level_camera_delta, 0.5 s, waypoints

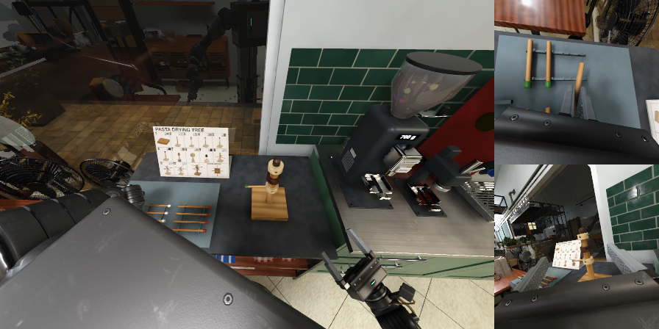R 267 518 145, -52 -24 82, 85 0 53, 110. L -563 739 382, -54 81 22, 26 -9 96, 9. Base. Camera 1610, 0 75 66, 100 0 0

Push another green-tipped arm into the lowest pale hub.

R500500500 L679474516521569486491 B500500500
